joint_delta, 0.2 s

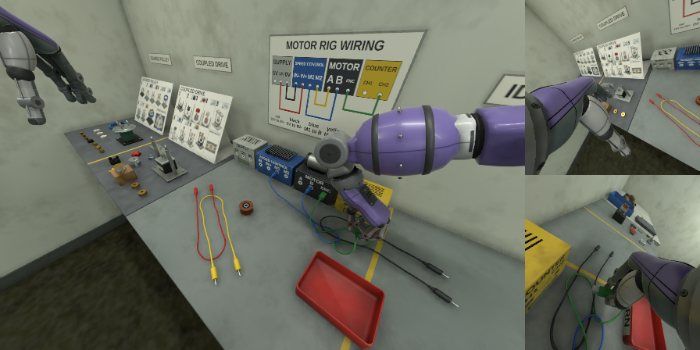R joints 137 49 -123 103 -73 106 14, 405 -301 72, -2 -1 -100, -82 -58 2, 9, tips 13 31 125, 24 55 127, 6 54 125, -10 43 56. L joints 119 45 -40 95 65 -112 35, 542 251 363, 0 0 -100, -100 0 0, 96, tips 15 12 123, 21 -106 124, 4 -106 125, -13 -107 122. Torso joints 399. Base. Camera 182 -15 444, 79 -15 -59, -18 -98 0

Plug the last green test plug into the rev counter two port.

R470491495407513504486491t503517495i498491497m499496498r500499501 L500500500500500500500500 B500500500
